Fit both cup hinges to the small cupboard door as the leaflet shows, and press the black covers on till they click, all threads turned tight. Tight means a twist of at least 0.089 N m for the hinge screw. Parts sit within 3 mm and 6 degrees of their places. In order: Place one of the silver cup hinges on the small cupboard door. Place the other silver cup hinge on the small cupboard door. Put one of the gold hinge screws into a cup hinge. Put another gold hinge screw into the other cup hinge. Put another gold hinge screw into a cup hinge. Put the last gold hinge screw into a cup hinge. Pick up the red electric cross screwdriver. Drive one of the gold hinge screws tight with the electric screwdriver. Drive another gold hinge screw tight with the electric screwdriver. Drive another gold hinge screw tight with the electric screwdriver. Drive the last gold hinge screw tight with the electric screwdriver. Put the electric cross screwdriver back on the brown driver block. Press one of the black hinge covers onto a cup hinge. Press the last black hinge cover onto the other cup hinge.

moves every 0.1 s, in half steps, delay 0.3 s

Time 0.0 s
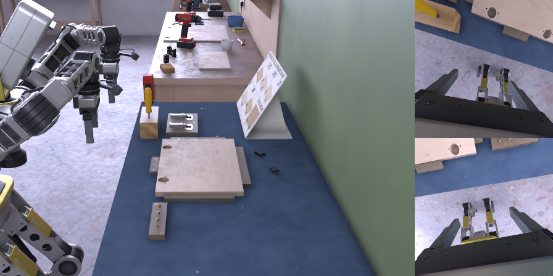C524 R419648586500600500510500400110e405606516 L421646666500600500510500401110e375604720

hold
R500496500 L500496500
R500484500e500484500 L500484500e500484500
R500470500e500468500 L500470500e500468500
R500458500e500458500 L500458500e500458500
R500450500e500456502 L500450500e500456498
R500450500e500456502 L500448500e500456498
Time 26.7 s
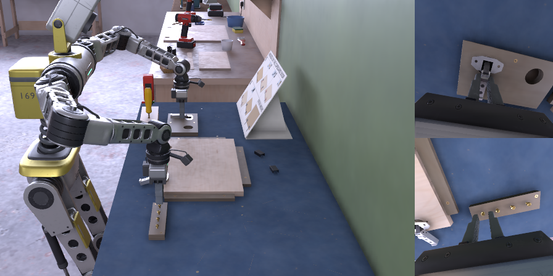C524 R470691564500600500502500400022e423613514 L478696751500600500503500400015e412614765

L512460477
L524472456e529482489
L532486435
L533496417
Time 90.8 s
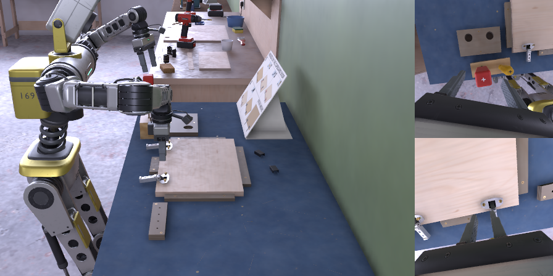C524 R468680612500600500503500400033e459605546 L446640737521598494474500403080e378621768

R498486392498500500503 L490508501500468500500
R498486392 L494504501500480500500
R498486392498500500503
R498486392
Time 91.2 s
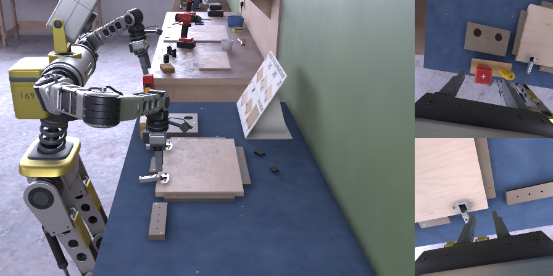C524 R468677588500600501504501400039e441606526 L444642737522598500501500400080e376622767

R498486392
R498488392
R499490396
R501494416
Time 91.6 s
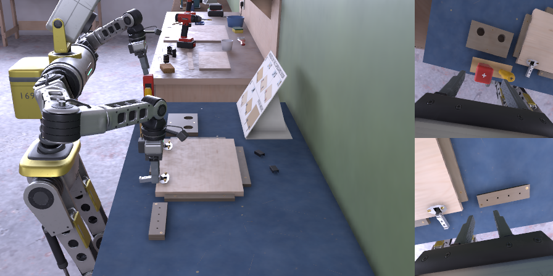C524 R467674564500600500504500400042e420610513 L443642737522598502507500400080e375623767

R501498440498498500503
R501500470
R501500490
hold
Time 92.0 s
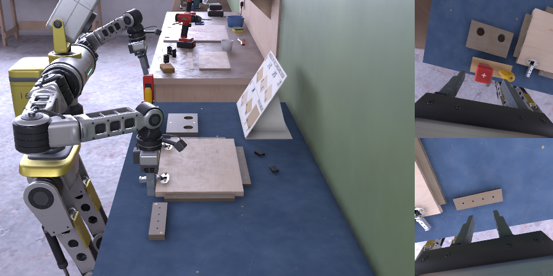C524 R467672544500600500504500400042e404615509 L443642737522598501507500400080e375623767

hold
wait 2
L502518500
L504536500500500500495
L506548499e484514495
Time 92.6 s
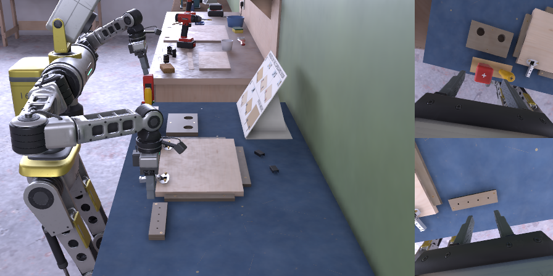C524 R467672542500600500505500400045e403615509 L443642737522598502507500400080e376623767

L504556502500500500491e479518494
L502560502
L500560500500500500494
L500552498
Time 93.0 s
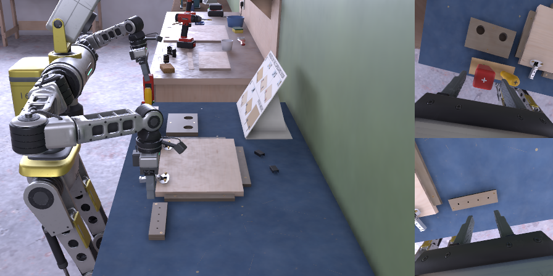C524 R467672542500600500505500400045e403615509 L444652737522598502507500400068e372625766

L500540498
L500522500
hold
hold
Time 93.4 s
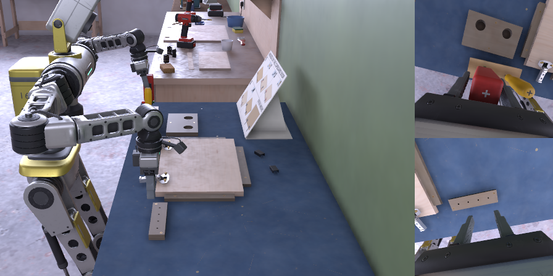C524 R467672542500600500505500400045e403615509 L444662737522598502507500400062e369626765

L500500500500500500460
L500500500500500500460
L500500500500500500460
L500500500500500500490
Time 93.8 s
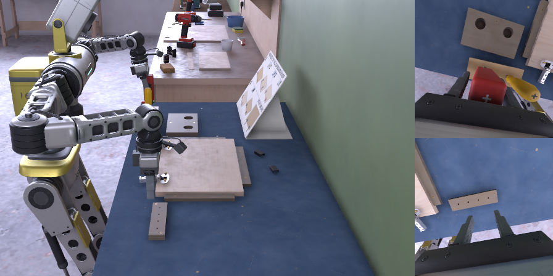C524 R467672542500600500505500400045e403615509 L444664737522598502507500400048e368626765

L500500500500500500490
L500500500500500500490
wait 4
R500486500 L500478500
R500472500 L500456500
R500454500 L500436500e523500508
R500444500 L500424500
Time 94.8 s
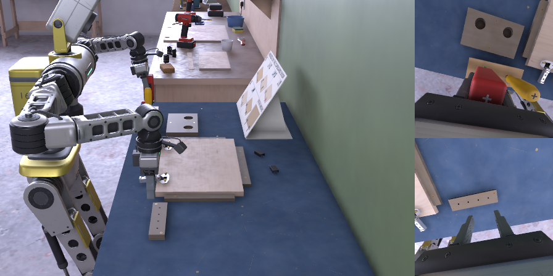C524 R467672542500600500505500400045e403615509 L444664737522598501507500400042e368626765

R500452500 L504422498
R500466500 L513428493
R500482500 L540448474
L566470456
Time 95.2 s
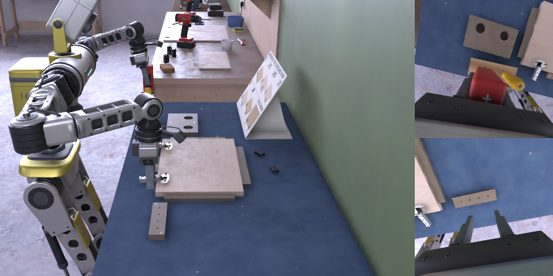C524 R467662542500600500505500400045e403615509 L444650737522598501507500400042e374624767

L581482443
L581480437
L558456433e589438486
L534432431e574436479
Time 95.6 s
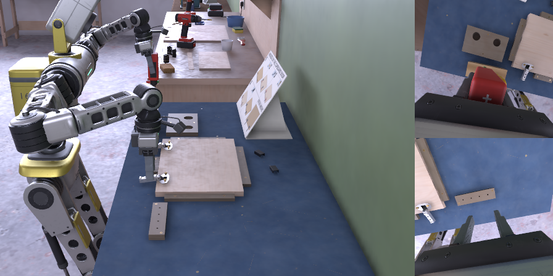C524 R467658542500600500505500400045e403614509 L452640732521598501507500400042e386616769

L510414435e560436475
L496410436e550438471
L490412435e545436466
L490424433e541438462
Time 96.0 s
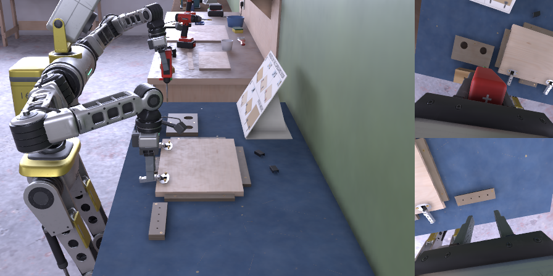C524 R467659542500600499505499400045e403614509 L465631718521598502507500400042e406602766

L490452437
L491480449
L496496472
hold
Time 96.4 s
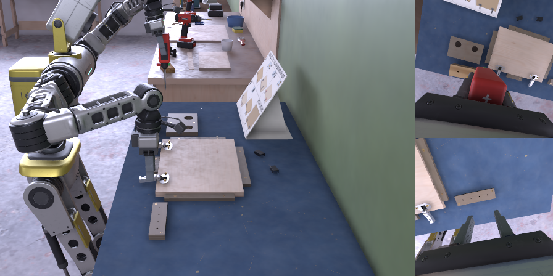C524 R467659542500600499505499400045e403614509 L463612701522598502507500400042e418586757

hold
L500498500
hold
R500508500e500508500 L500506500e500506500
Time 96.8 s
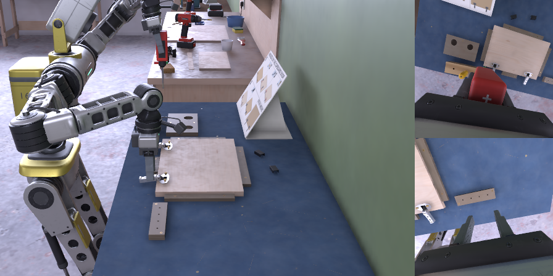C524 R467659542500600499505499400045e403614509 L463611696522598501507500400042e420584755

R500520500e500520500 L500520500e498518500
R500534500e500534500 L500532500e498532500
R500546500e500542500 L500544500e500542500
R500552500e498544500 L500550500e500546502
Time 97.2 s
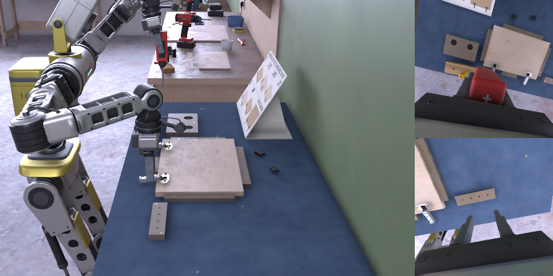C524 R467659542500600500505500400045e403615509 L463612696522598501507500400042e420585755

R500546500e498542500 L500546500e500544500
R498544500e500542500 L498542500e500542500
R498542500e500542500 L498538500e500540500
R500540500e500542500 L500536500e500540498
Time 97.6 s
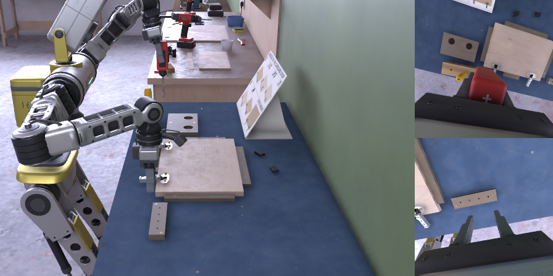C524 R467670542500600500505500400045e403625509 L463623696522598501507500400042e420596755

R500540500e500542500 L500538500e500540498
R500542500e500542500 L500542500e500542500
R500542500e500542500 L500540500e500542500
R500540500e500542500 L498538500e500540500
